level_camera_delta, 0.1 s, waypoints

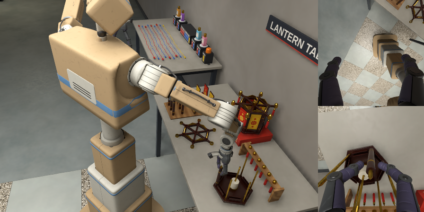R 346 1078 846, 0 100 -1, -13 1 99, 29, tips 0 -23 146, 0 23 146. L -206 659 1438, 0 100 0, 75 0 -67, 126, tips 0 75 146, 0 -74 147. Base. Camera 1231, 1 62 79, 100 -2 0

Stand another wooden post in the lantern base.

R500451502500500500506t500497500i500503500 L500500501500500500500 B500500500
